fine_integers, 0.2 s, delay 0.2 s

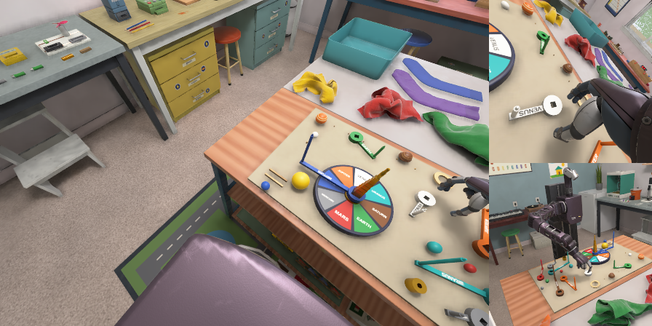R 565 -289 61, -3 3 -100, 91 42 -1, 57, tips 13 5 104, 20 74 105, 5 74 105, -8 35 54, -18 33 50. Base. Camera 106 38 519, 43 32 -85, 59 -80 0
56546,-28902,6076,-16753,-26077,-167,5696,1267,456,10419,2009,7376,10499,542,7448,10509,-810,3469,5448,-1761,3311,4964,0,0,0

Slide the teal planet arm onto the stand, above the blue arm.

55588,-32895,7430,-20505,-22952,-714,5620,1243,452,10419,1992,7325,10475,551,7406,10508,-810,3368,5548,-1823,3348,4890,3,-5,0
